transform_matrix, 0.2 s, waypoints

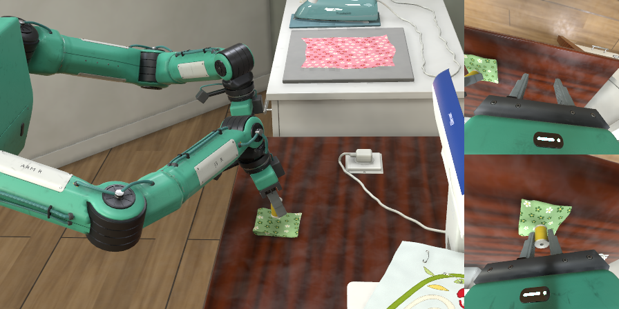R 706 63 48, 32 12 -94, -34 94 0, 26. L 630 258 110, 14 0 -99, -2 100 0, 55. Camera 849 -1394 949, -14 88 -46, 99 13 -7
right matrix: -0.885 -0.339 0.318 0.706 -0.319 0.941 0.116 0.063 -0.339 0.002 -0.941 0.048; gripper: 0.026
left matrix: -0.990 -0.021 0.139 0.630 -0.020 1.000 0.002 0.258 -0.139 -0.001 -0.990 0.110; gripper: 0.055

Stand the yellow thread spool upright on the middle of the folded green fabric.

right matrix: -0.884 -0.340 0.320 0.706 -0.318 0.940 0.120 0.064 -0.342 0.004 -0.940 0.034; gripper: 0.018
left matrix: -0.990 -0.020 0.139 0.629 -0.020 1.000 0.004 0.258 -0.139 0.001 -0.990 0.110
